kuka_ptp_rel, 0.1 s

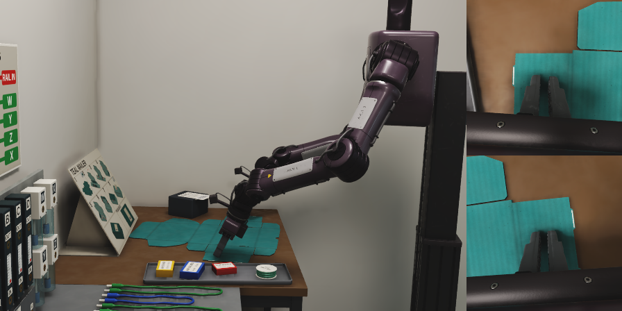R joints 11 23 -20 70 -22 -44 42, 561 -271 18, 44 0 -90, 0 -100 0, 8. L joints 22 28 -47 72 -23 -47 69, 548 178 18, 42 0 -91, 1 -100 0, 10. Torso joints 939. Base. Camera 204 1823 589, 18 -97 -16, -98 -19 3

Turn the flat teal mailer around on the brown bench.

R: PTP_REL {A1 -1.17, A2 -0.07, A3 0.10, A4 1.78, A5 -0.33, A6 -1.51, A7 0.62}
R: GRIP(9.2)
L: PTP_REL {A1 -0.87, A2 0.91, A3 0.66, A4 1.19, A5 -0.76, A6 -0.28, A7 0.40}
L: GRIP(6.8)
